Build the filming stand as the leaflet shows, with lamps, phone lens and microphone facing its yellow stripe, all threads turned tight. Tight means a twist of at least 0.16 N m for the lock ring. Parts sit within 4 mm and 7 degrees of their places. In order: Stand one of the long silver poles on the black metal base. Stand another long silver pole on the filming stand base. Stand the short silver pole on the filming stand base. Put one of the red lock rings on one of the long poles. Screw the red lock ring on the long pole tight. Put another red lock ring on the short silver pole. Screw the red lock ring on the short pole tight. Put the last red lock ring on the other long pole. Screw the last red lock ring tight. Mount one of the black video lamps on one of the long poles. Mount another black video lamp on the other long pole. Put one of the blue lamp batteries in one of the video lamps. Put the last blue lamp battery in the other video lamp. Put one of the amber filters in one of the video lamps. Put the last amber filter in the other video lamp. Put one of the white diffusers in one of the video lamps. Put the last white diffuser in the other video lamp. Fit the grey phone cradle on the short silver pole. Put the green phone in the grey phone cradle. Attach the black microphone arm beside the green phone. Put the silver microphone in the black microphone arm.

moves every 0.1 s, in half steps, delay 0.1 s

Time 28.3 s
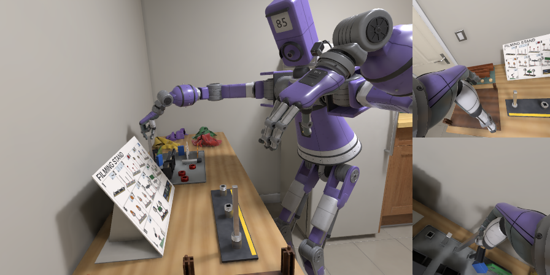C514 R421566537500600500400500498002t515534624i516558625m507544567r490541559e512516572 L541529364489597523590500544096t515512623i521394624m504394625r487393622e632518377

R500476500
Rm500500497r500501498
hold
R500500500
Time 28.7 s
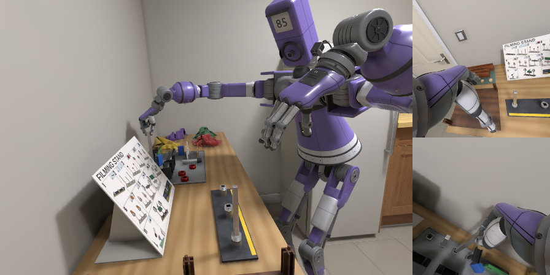C514 R421562537500600500400500498002t515534624i516558625m507544564r490542556e512514572 L541529364489597523590500544096t515512623i521394624m504394625r487393622e632518377

R500496500t502513496m500501499r500501499
R500472500
R501446498
R508424493
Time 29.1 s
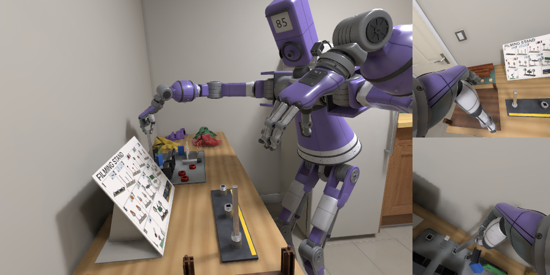C514 R421558537500600500400500498002t515534624i516558625m507545563r490543555e512514571 L541529364489597523590500544096t515512623i521394624m504394625r487393622e632518377

R518420486
R538440469
R561470451
R579494437
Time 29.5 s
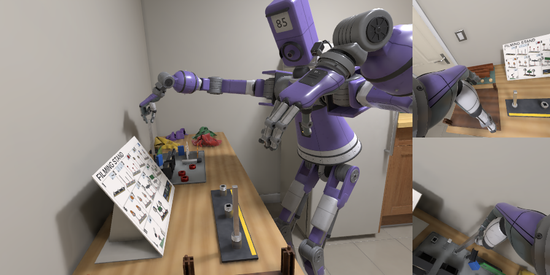C514 R427544532499600500400499498002t515534624i516558625m507545563r490543555e513508573 L541529364489597523590500544096t515512623i521394624m504394625r487393622e632518377

R587508430e514496525
R593514425e508494513
R593516425
R595516423
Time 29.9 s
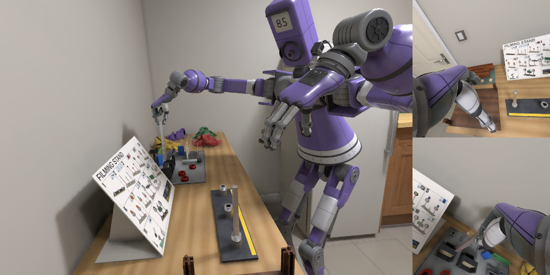C514 R445545517499600500400499498002t515534624i516558625m507545563r490543555e516507578 L541528364488597523590500544096t515512623i521394624m504394625r487393622e632518377

R593520425
R595516423500500500500
R595516423
R591514425e482494454
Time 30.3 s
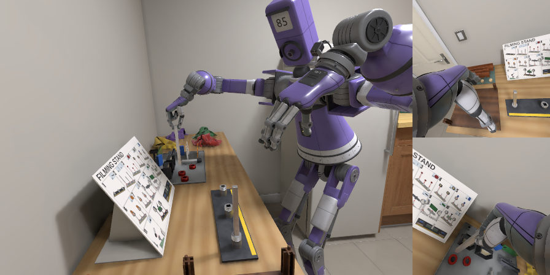C514 R465549501498600501400498499002t515534624i516558625m507545563r490543555e514507575 L541529364489597523590500544096t515512623i521394624m504394625r487393622e633518377

R593516425e481492446
R592514426e481492438
R593514425e481496428
R592516426e484496418
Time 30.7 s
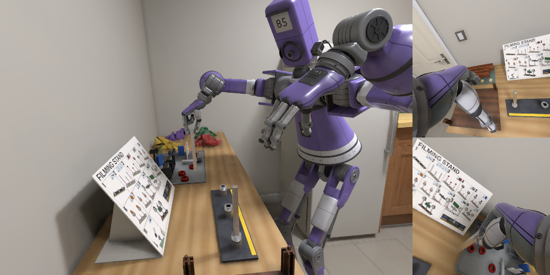C514 R484552485498600500400498499002t515534624i516558625m507545563r490543555e510506564 L541528364489597523590500544096t515512623i521394624m504394625r487393622e632518377

R589516427
R591516425e494490401
R588516428e504466401
R568520446e510462420
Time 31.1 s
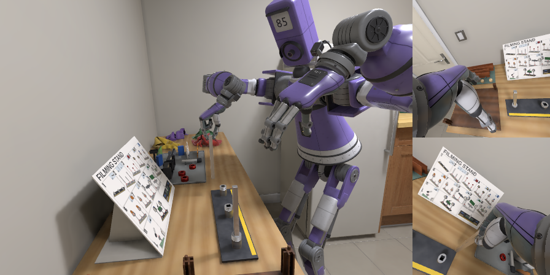C514 R504555470499600501400499499002t515534624i516558626m507545563r490543555e507505545 L541529364489597523590500544096t515512623i521394624m504394625r487393622e633518377

R541526468500500500500e507482450
R520520487
hold
hold
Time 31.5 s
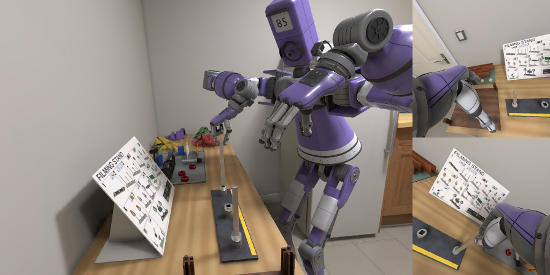C514 R511559463498600501400498499002t515534624i516558626m507545563r490543555e509500532 L541529364489597523590500544096t515512623i521394624m504394625r487393622e633518377

hold
R497502500500498500500
R496504502500496500500
hold
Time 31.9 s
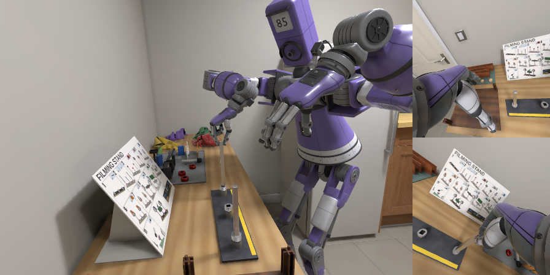C514 R511559464498600501400498498002t515534624i516558626m507545563r490543555e509500533 L541529364489597523590500544096t515512623i521394624m504394625r487393622e633518377

hold
hold
R498500499
R498502496
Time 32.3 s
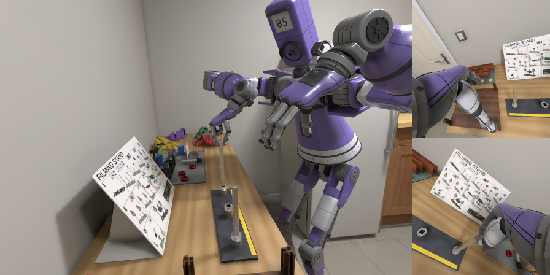C514 R511560464498600501400498497002t515534624i516558626m507545563r490543555e509501533 L541529364489597523590500544096t515512623i521394624m504394625r487393622e633518377

hold
hold
hold
R500498503500498500500
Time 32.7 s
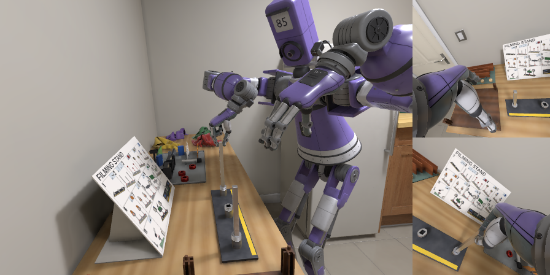C514 R511560463499600501400499497002t515534624i516558626m507545563r490543555e509501533 L541529364489597523590500544096t515512623i521394624m504394625r487393622e633518377

hold
R500498503
hold
hold
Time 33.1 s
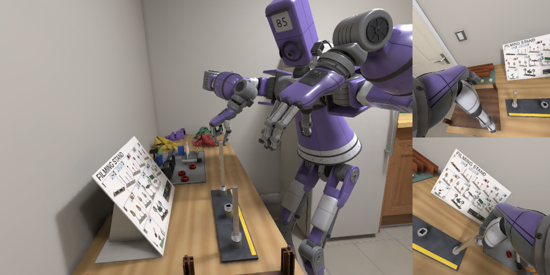C514 R511560464499600501400499496002t515534624i516558626m507545563r490543555e508501534 L541529364489597523590500544096t515512623i521394624m504394625r487393622e633518377

hold
hold
R500504500
R500506500
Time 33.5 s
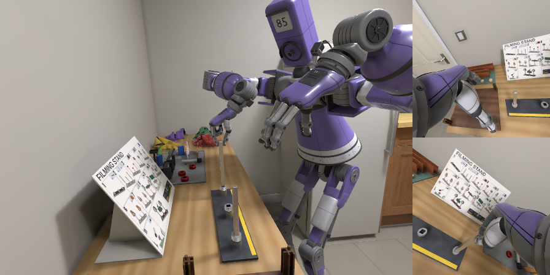C514 R511560464498600501400499496002t515534624i516558626m507545563r490543555e508501534 L541529364489597523590500544096t515512623i521394624m504394625r487393622e633518377

R500508500
R500508500
R500510500
R502510501
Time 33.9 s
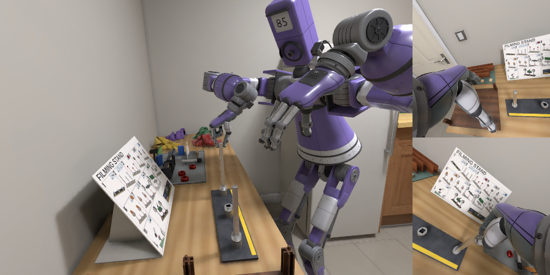C514 R511562464499600501400499496002t515534624i516558626m507545563r490543555e508502533 L541529364489597523590500544096t515512623i521394624m504394625r487393622e633518377

R502510501499500502500
R500508500
R500510500
R500510500
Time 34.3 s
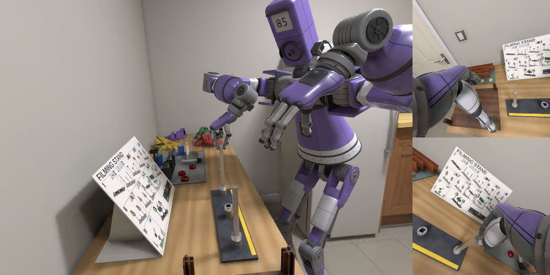C514 R511564464498600500400498496002t515534624i516558626m507545563r490543555e508503533 L541529364489597523590500544096t515512623i521394624m504394625r487393622e633518377

R500512500
R500512500
R500512500
R501510498
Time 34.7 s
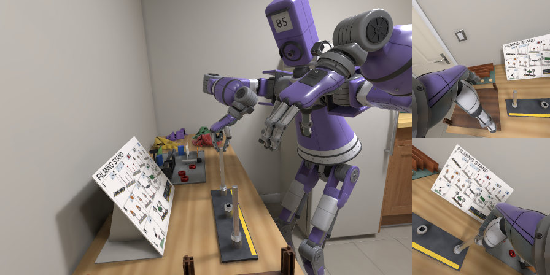C514 R511566464498600500400498496002t515534624i516558626m507545563r490543555e508504533 L541529364489597523590500544096t515512623i521394624m504394625r487393622e633518377

R501510498
R500510500
R500510500
R500512500
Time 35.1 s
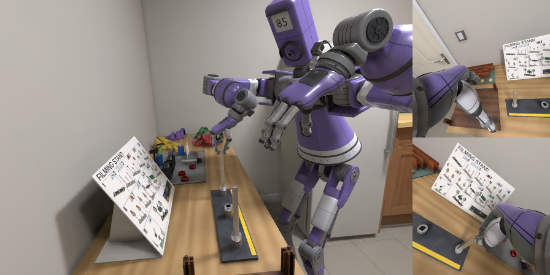C514 R511568464498600500400498496002t515534624i516558626m507545563r490543555e508505533 L541529364489597523590500544096t515512623i521394624m504394625r487393622e633518377

R500512500
R500508500
hold
hold
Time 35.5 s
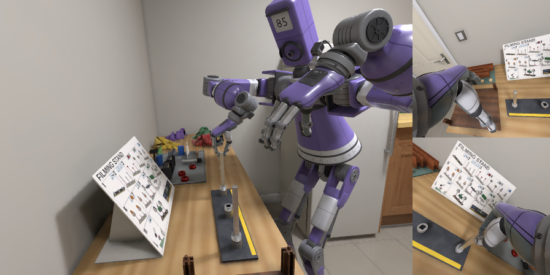C514 R511571464498600500400498496002t515534624i516558626m507545563r490543555e508507532 L541529364489597523590500544096t515512623i521394624m504394625r487393622e633518377

R500500500t501510497i501491497
Rt500503499i500497499
Rt500499500i500501500
Rt500499500i500501500
Rt500498500i500502500
Rt500498500i500502500
Rt500495500i499505500m500500502r500499502
Rt500497500r500499505
Rm500499507r500499505
